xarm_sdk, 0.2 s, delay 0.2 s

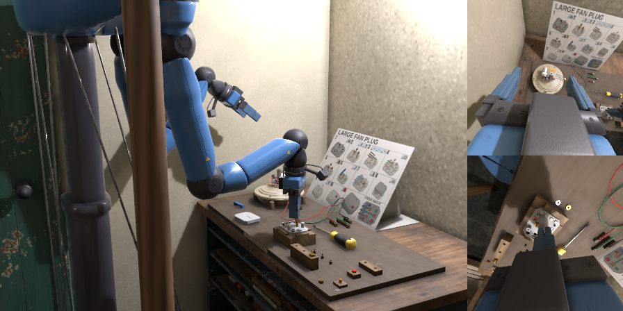R 467 -142 102, 0 0 -100, 71 71 0, 2. L 513 250 348, 77 0 -64, 0 -100 0, 94. Base. Camera -318 -1448 638, 40 89 -23, 91 -41 -2
right.set_servo_cartesian([467.1, -141.8, 101.6, 180.0, -0.1, 134.8])
right.set_gripper_position(21)
left.set_servo_cartesian([513.3, 249.6, 348.3, -179.7, -50.0, -0.4])
left.set_gripper_position(850)
base.move(0.0, 0.0, 0.0)

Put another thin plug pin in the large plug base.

right.set_servo_cartesian([467.4, -141.4, 91.5, 180.1, 0.6, 134.9])
right.set_gripper_position(0)
left.set_servo_cartesian([513.3, 249.8, 348.2, -179.7, -50.0, -0.4])
base.move(0.2, 0.1, 0.0)
